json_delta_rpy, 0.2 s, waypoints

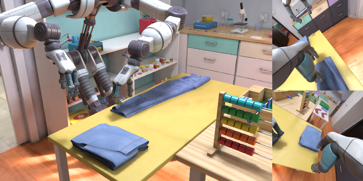R 466 -611 205, -10 1 -100, 97 -24 -10, 69, tips 21 14 153, 30 102 154, 6 103 155. L 542 -336 84, 0 10 -99, 4 99 10, 69, tips 22 -13 153, 30 -103 155, 5 -102 155. Base. Camera 1345 -1261 635, -57 73 -39, 79 61 -2

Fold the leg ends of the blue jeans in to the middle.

{"right": {"position": {"x": 0.0, "y": 0.1, "z": 0.1}, "thumb": {"thumb_x": 0.1, "thumb_y": -0.3, "thumb_z": 0.0}, "index": {"index_x": 0.0, "index_y": 0.2, "index_z": 0.0}, "middle": {"middle_x": 0.0, "middle_y": -0.5, "middle_z": 0.1}}, "left": {"position": {"x": 0.9, "y": -8.8, "z": -4.3}, "rotation": {"roll": 0.4, "pitch": -0.5, "yaw": -0.7}, "thumb": {"thumb_x": 0.2, "thumb_y": 0.3, "thumb_z": 0.0}, "index": {"index_x": 0.0, "index_y": 0.1, "index_z": 0.0}, "middle": {"middle_x": 0.0, "middle_y": 0.2, "middle_z": 0.0}}, "base": {"forward": -0.1, "left": 0.0, "turn_left": 0.0}}
